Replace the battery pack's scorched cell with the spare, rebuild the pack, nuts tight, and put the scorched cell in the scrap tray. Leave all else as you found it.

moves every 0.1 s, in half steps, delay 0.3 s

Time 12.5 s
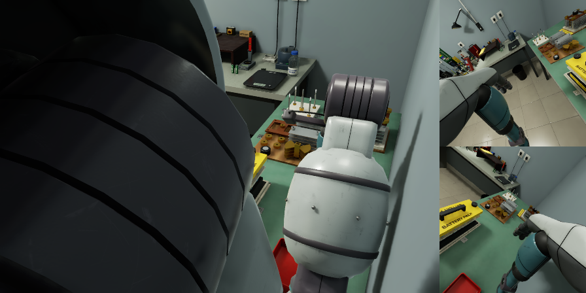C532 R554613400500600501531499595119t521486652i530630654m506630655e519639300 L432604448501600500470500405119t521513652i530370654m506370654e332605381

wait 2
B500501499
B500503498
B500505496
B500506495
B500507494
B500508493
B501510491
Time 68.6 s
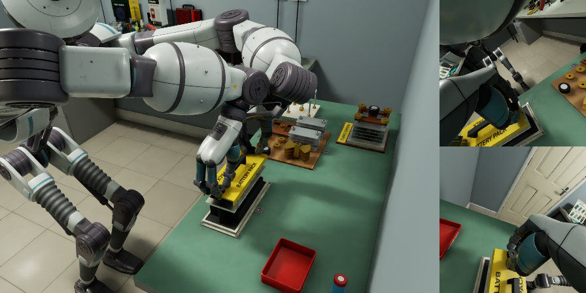C532 R494633414501600500428500431018t521538653i534577655m509577655e421545382 L516635456501600500587499451018t522461653i534423654m509422654e506574543

R501500502500456500500i499494498 L501500502500458500500t501494499i499503499m500504499e501500532
R498500501500436500500 L501500502498438501500t501493498
R498500501500420500500e461482476 L501500502498420501500t502492498i500504499m499505498e501500572
R498500501500408500500 L499500503498406501500
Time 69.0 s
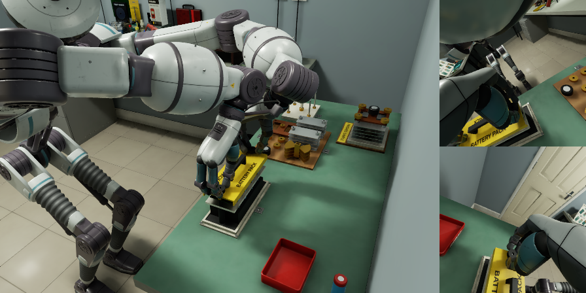C532 R494633414501600500435500424017t522539653i534576655m509576654e420545381 L516635456501600501591499459018t521461653i534423654m509422654e506574544

R498500501499400498500e437516438 L499498503498398501500t502492498m500505498e494494604
R498500501501398497500e427550415 L501498502498396501500e486486611
R497500499502398499500e419570407 L499500503496396500500
R499500498502398499500e411580408 L499500503496396500500i499504499
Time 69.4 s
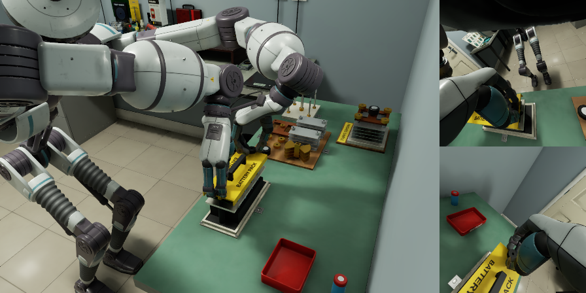C532 R494633414500600500483500401017t522539653i534576654m509576654e413542377 L516635456501600501599499510016t521460652i534424654m509423654e506575557

R499498498501398497500 L499498503496396500500
R499500498501406497500 L498500501496404502500e467450578
R499500498502416499500 L498498501496414500500
R499500498502424499500e428532462 L498498501497424499500
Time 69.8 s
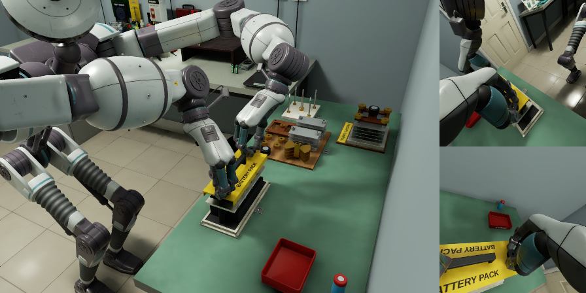C532 R494633414500600499552500415017t522539653i534576654m509576654e397554360 L516635456501600501567498574016t521460652i534424654m509423654e503570578

R501500497502434499500t499509497m500496498 L500500500497432499500
R501500497502442499500e451520478 L499500498497440499500e469422505
R501500497504444500500 L500500500497444499500e472426495
R501500497504444500500 L498498501499444498500e480450494
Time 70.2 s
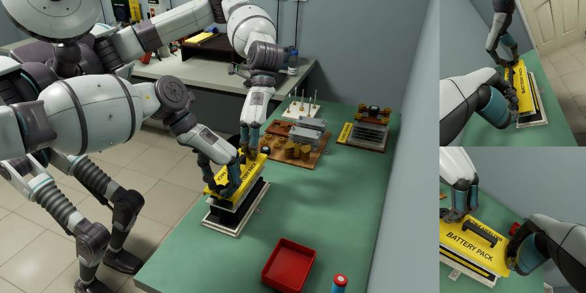C532 R493633414500600499592499461017t522538653i534576654m509576654e381562350 L516634456500600501512499599016t521460652i534424654m509423654e497559589

R501500497503446501500 L499500498499444498500e493484499
R501500497503446501500 L499500498499444498500e505512498
R501498497503444501500 L500498500500444500500e514530498
R501500497503440501500 L500500500500438500500e523548492
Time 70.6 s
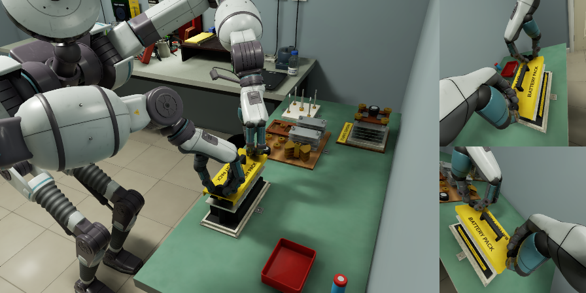C532 R493633414501600499600499501017t522538653i534576654m509576654e373566346 L515634456500600500472500596016t521460653i534424654m509423654e492546590

R501500497501434502500 L499500498500434500500e529560482
R501500497501432502500 L499500498499430498500e533562470
R501500497503428501500 L502500499500426500500e529540452
R501500497503424503500 L499500498502422499500
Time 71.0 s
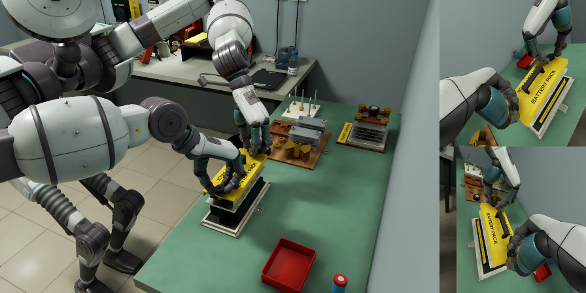C532 R493633413501600499591499540017t522539652i534576654m509576654e371570344 L515634456499600499436500577016t521460653i534424654m509423654e494551589

R501500497502416504500 L499500498502416499500
R504500498500406504500e581536525 L501500497502408499500e511474397
R504500500500400504500t498508498 L501500497503400501500
R503500501500396504500e600516543 L501500497503396501500t502491498m499503500e501468379
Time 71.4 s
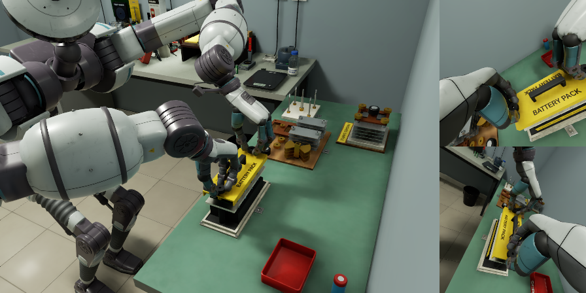C532 R493633413502600499561500580017t522539652i534576654m509576654e377577345 L515634456500600498407500536016t522460653i534424654m509424654e500559581

R503500501500396504500 L501500497503396501500e497474385
R503500501500396504500e600494558 L501498497504396500500e495484395
R503500501499398503500e594486559 L501500497503398503500t503490498i499504499m500503499e489480402
R503498501497404503500 L499500498503404503500e481468414
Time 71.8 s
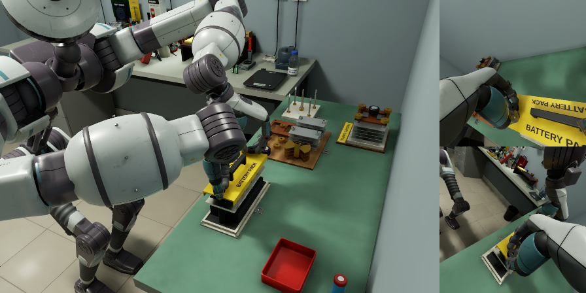C532 R494633413502600499497501600017t521539652i534577654m509576654e393584350 L515634456500600498405499470016t521461653i534425654m509424654e501555560

R502498504497416503500t499504499i500497499m500497499 L500498500503414501500t502494499i499502500m500502500e477462429
R502500504497432503500t500501500i500499500m500499500e552480542 L500500500503430501500t500500499i500501500m500501500e483476446
R501500502497450503500t500499500i500501500m500501500 L500500500501450502500t500501500i500499500m500499500e485478461
R501498502496468502500 L500500500501470502500t500501500e486478473
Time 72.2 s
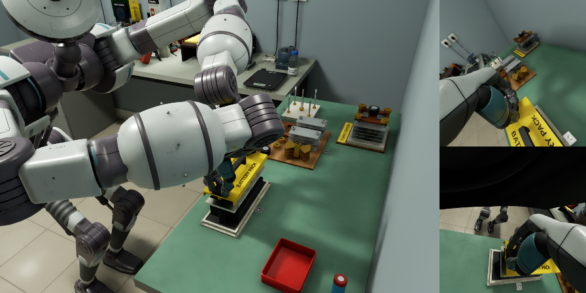C532 R494633413503600501433501574017t521539652i534576654m509577654e411582360 L516634455501600498447499415015t521460653i534425654m508424654e499550542

Rt500499500i500501500m500501500 L500500500501486502500t500501500i500499500m500499500
R500498500498502501500t500499500i500501500m500502500 L499498498501500502500t500501500i500498500m500498500
R500496500499516503500t500496500i500505500m500505500 L500498500500516500500t500504500i500495500m500495500e495488504
R500496500500532500500t500495500i500505500m500506500 L500496500500534500500t500505500i500493500m500494500
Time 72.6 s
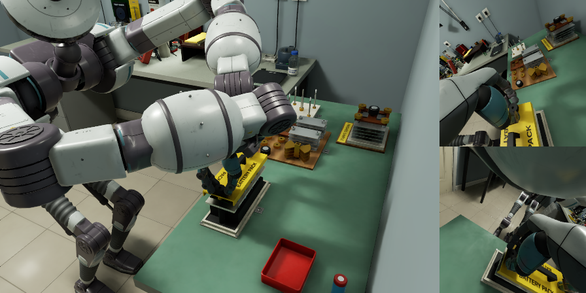C532 R494633413501600500410501544020t521538653i534578655m509577654e418580366 L516634456501600499483500401019t521463653i534424654m508423654e496545534

R498496501500552500500e470496476 L498494501500552500500m500495500
R497496499500572500500 L496496500500570500500t501502500e504496544
R499494498500586500500 L498496501500586500500
R499496498502598499500e421504446 L499498503500596500500
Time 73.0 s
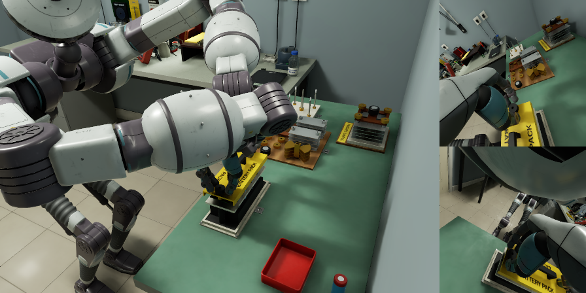C532 R494632413501600499415501552027t521534653i534582655m509582654e417580365 L516634455501600500474500404027t521466653i534419654m508419654e495543534

R497496499502602499500e407498443 L498496501500602500500
R497496499504604498500i500501500e399490446 L496496502499604498500e522544613
R497494499503604497500 L499494503497604499500e531580628
R498498501501606497500 L502502505498602501500e524584636
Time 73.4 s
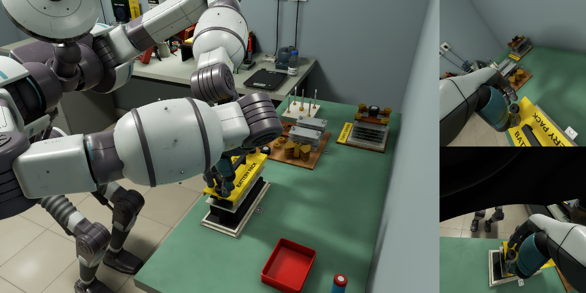C532 R494632413500600498456502590031t521532653i534583655m509584655e406579358 L516633455500600500426500433031t521468653i534416655m509416655e496542545

R498500501501600497500t501500501 L504502505498598501500
R498498501503592497500e422468478 L502498504498590501500
R498498501503584497500 L501498502498584501500
R498498501503576497500e451446498 L501500502496576502500
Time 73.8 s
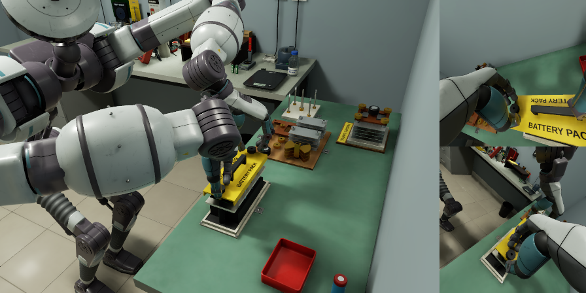C532 R494631413500600498527502596031t521532653i534584655m509583654e386575348 L515633455500600501400500500031t522468653i534416655m508416655e500553568

R498500501501570497500 L502504504496570502500e488530562
R501498502499568498500 L503502503497568503500
R499498503499568498500e486472504 L503498501498568501500
R498502501499568498500e500516496 L503502501499566503500
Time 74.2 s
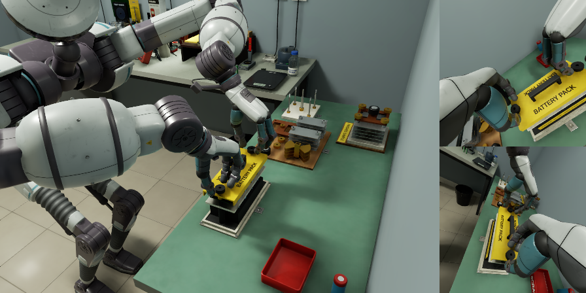C532 R493631413500600500577500564031t521532654i534584655m509584654e374567346 L515632456501600501417500556031t522468653i534416655m508416655e499560586

R500502500499568498500e511542491 L502504499499566503500
R502502499499568498500e523552492 L504502498499566503500
R502502499499568498500e536558497 L504502498499568503500
R500502500497570499500e550554504 L503502501499568503500
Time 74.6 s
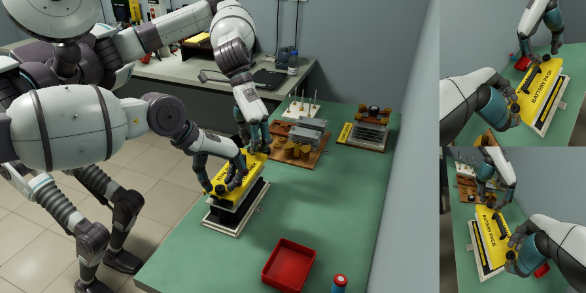C532 R493631414500600500598500522031t521532654i534584655m509584654e371561347 L515632456501600500452500588031t522468653i534416655m508416655e497565594

R501500502498574501500 L502502499499572503500
R502502504498578501500 L502502499501578502500
R502502504498584501500 L502504499502584504500e526548445
R501504502498592501500e590462549 L502504499502592504500
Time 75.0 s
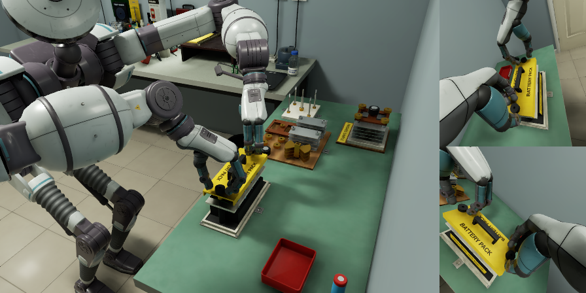C532 R493631413501600500597499475031t521532654i534584655m509584654e377572346 L516633456501600500498500600031t522468653i534416655m508416655e499572594

R503502501498600501500e595460556 L503504497502600504500
R503502501496604502500e598450568 L500502496501604502500
R501504502497604503500e592432579 L500504496503604501500m501500500
R501504502497604503500e580414587 L498504496504604500500e514502384
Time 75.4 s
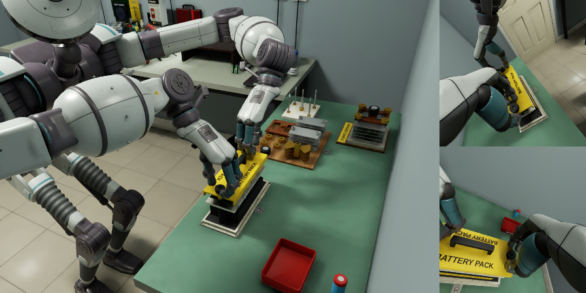C532 R493632414501600501567500425031t521532654i534584655m509584654e392570352 L516633457501600500553499585031t522468653i534416655m508416655e503581584

R501500502497602503500e568414588 L498502496504602500500e508488385
R500500500498598501500e559438579 L498502496504598500500
R501500497498590501500t500503500i499497500m500498500e546458563 L499504498504588500500t500498500i500502500m500502500e498486413
R501502497499574503500t500506500i499495500m500495500e534474546 L498502496504572500500t500495500i500505500m500505500e494468433
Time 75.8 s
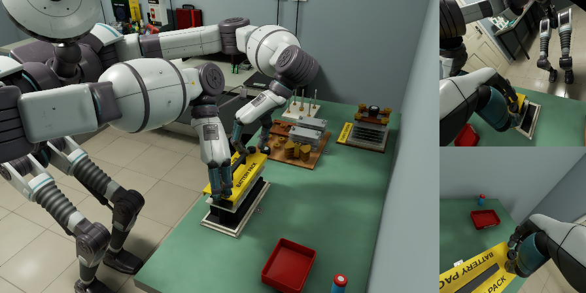C532 R494633414502600501501501400031t521532654i534584655m509584654e409557366 L516634456501600499596499528031t522468653i534416655m509416654e507584564

R502500499499556503500t500506500i500495500 L498500496504556498500e492448447
R499500503499536503500t500506500i500495500m500495500e516492521 L497498499504536498500t500496500i500505500m500505500e492454467
R498500501501522502500t500504500i500495500m500495500e507486516 L498498501502520499500t500496500i500505500m500505500e494468481
Rt500502499i500499500m500499500 L501498502502510499500i500505500
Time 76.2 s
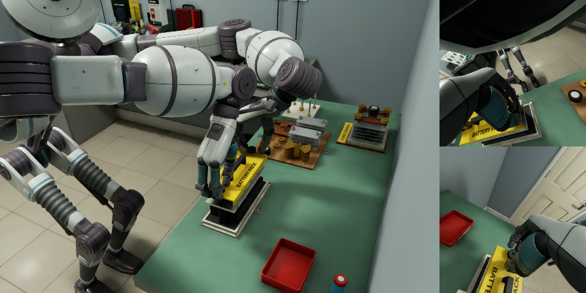C532 R494633413502600500442501418027t522535654i533582655m509582654e419547378 L516635456500600499595499468028t522466653i534418655m509418655e507581547

Rt500505498i500499499m500498499 Lt500499499i500501499m499501499
Rt500509497i499497499m500497498 Lt500495498i499501499m499502498
Rt500511497i499496499m500496498 Lt501490497i499503499m499504498
R500498500i499495499m500495498 L500500500500498500500
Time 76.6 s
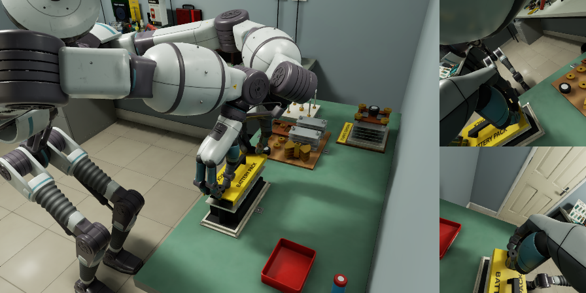C532 R494633414501600500428501431018t522539654i534577655m509578655e421545382 L516635456501600500587499450019t522463653i534423655m509423655e506574543

R500498500500494500500 L500498500500492500500
R500498500500484500500 L500498500500484500500i499504499m500505498
R500498500499470498500 L501500502498470501500
R498498501499454498500 L501500502498456501500e503500531
